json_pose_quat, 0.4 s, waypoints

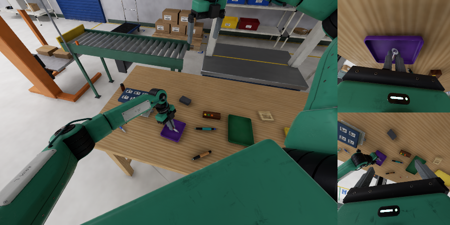R 607 -382 433, 0 0 -100, 0 -100 0, 110. L 499 -207 27, -37 -22 -90, 52 -86 0, 9. Camera 127 -32 662, 58 -24 -78, -38 -92 0
{"right": {"position": [0.607, -0.382, 0.433], "rotation": [0.001, -1.000, 0.000, 0.001], "gripper": 0.110}, "left": {"position": [0.499, -0.207, 0.027], "rotation": [0.059, 0.940, 0.261, -0.212], "gripper": 0.009}}

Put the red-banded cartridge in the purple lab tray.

{"right": {"rotation": [0.000, -1.000, 0.000, 0.000]}, "left": {"position": [0.498, -0.207, 0.020], "gripper": 0.000}}
